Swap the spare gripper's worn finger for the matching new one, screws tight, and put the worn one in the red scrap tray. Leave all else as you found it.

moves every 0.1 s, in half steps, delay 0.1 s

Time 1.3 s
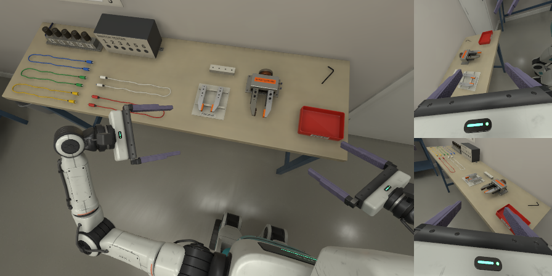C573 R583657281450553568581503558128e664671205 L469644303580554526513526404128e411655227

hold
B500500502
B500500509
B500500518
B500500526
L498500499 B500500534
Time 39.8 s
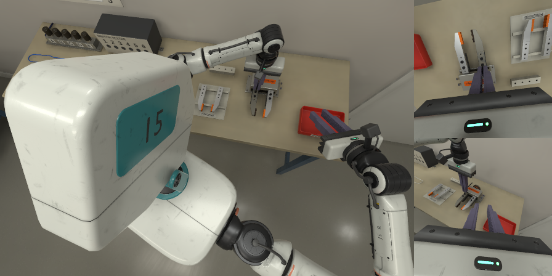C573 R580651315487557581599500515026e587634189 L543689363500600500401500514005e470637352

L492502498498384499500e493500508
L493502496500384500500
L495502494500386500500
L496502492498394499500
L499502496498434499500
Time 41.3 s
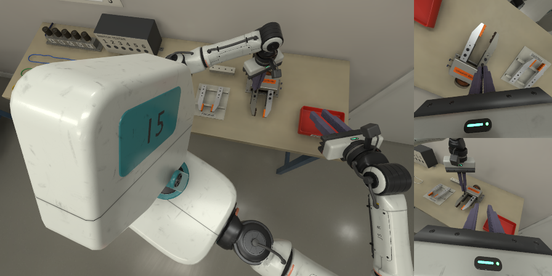C573 R580651315487557581599500515026e587635189 L542687363500600500405500468005e469637352

L508500500500612500500e507492492
L509500499500612500500e504490493
L508500496500612500500
L506500494500612500500
L506500494500612500500
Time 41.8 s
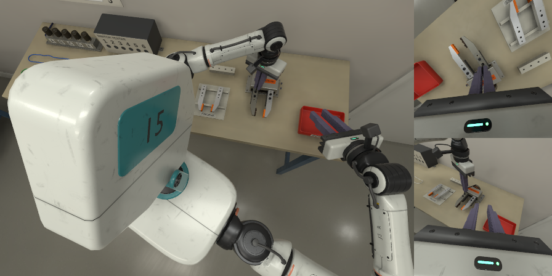C573 R580651315487557581599500515026e587634189 L544687363500600499427500569005e471634351

L504500495501612498500
L502500494501612498500
L499500491502612501500e495494503
L499500491502612501500e497490503
L496498492500612500500
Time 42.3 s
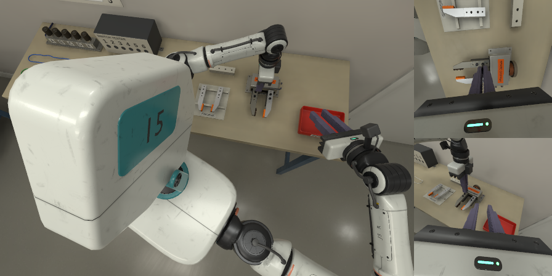C573 R580651315487557581599500515026e587634189 L545687360500600500527500596005e472634350

L495500494500612500500
L495500496500612500500
L493500496500612500500
L492500498500612500500
L492500500500612500500e491496508
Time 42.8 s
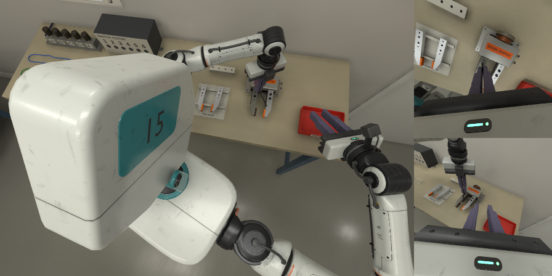C573 R580651315487557581599500515026e587634189 L543687359500600500598500521005e470634352

L491500501500610500500e493492508
L493500502500610500500e494494506
L494500505500612500500
L494500506500604500500
L497508503500564500500
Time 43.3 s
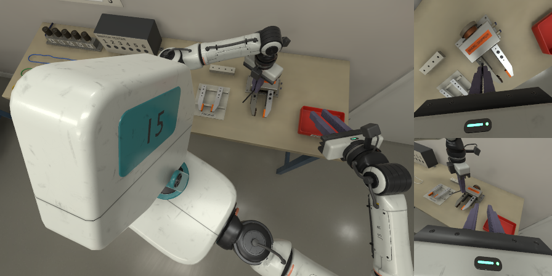C573 R580651315487557581599500515026e587635189 L541687360500600500565500424005e467633354

L500514500500514500500
L503510497500454500500
L506504495500406500500
L508502496500388500500e504496495
L509502497500386500500
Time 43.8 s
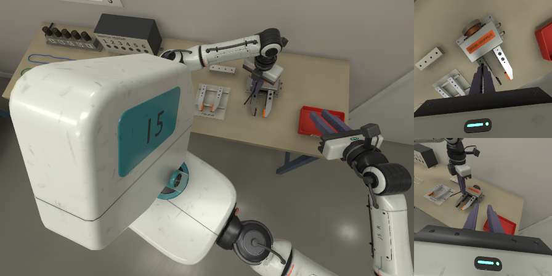C573 R580651315487557581599500515026e587635189 L541689359500600500585500447005e468635354

L509502499500386500500
L508502500501384498500
L508502502501384498500
L507502504500386500500
L506502506498386499500e508498494
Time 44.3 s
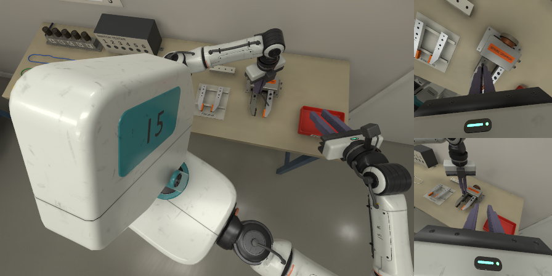C573 R580651315487557581599500515026e587634189 L544689359500600500585500553005e470635352

L505502506500384500500e506494495
L504502508500384500500
L502502507500386500500
L500502508500386500500
L498502508500386500500
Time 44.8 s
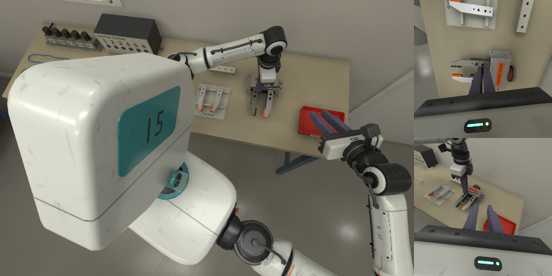C573 R580651315487557581599500515026e587634189 L545689362500600500479500598005e472635350

L496502507498384499500
L494502505498384499500e496502507
L494502505500386500500
L493502502500386500500
L491502501500384500500
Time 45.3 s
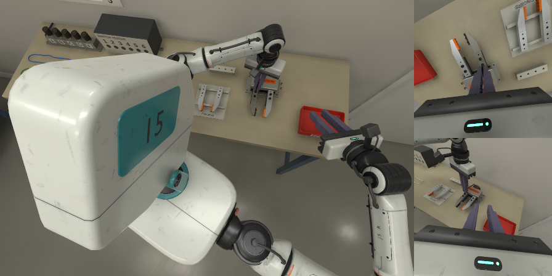C573 R580651315487557581599500515026e587634189 L543689363500600500406500535005e471636351

L492502500498384499500e491508508
L492502498498386499500e491504508
L493502496500386500500
L494502494500386500500
L496502492498394499500
